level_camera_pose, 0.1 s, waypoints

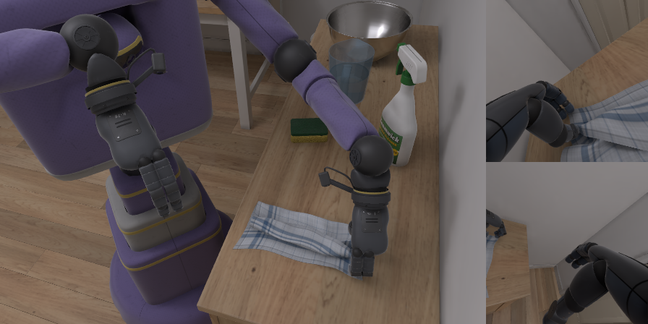R -159 398 378, 0 100 0, 44 0 -90, 83, tips 17 -11 104, 26 92 107, 7 92 107. L 154 661 392, 1 100 1, 9 -1 100, 20, tips 17 -22 105, 26 -58 106, 7 -58 106. Camera 1492, -7 70 71, 100 9 0
R460600344500600500544500410083t500500500i500500500m500500500 L539665348501600501509499600020t500500500i500500500m500500500

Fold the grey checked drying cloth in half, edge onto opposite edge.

L538661345501600501509499600021
